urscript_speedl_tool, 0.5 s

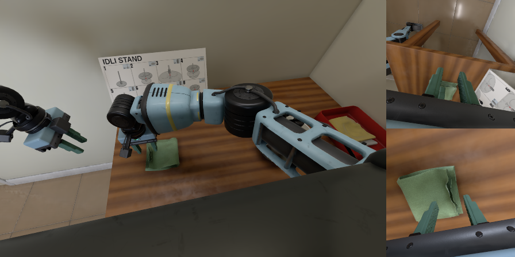R -174 506 279, 4 100 1, -99 5 -16, 50. L -365 423 248, 25 97 4, -16 0 99, 30. Base. Camera 566, 0 80 60, 100 0 0

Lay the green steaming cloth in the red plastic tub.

speedl(in_tool([0.000, -0.002, 0.074, 0.01, 0.00, 0.00]), a=5) # right
rq_move(139) # right
speedl(in_tool([0.000, 0.000, 0.000, 0.00, 0.00, 0.00]), a=5) # left
rq_move(185) # left
set_base([0.000, 0.000, 0.000])
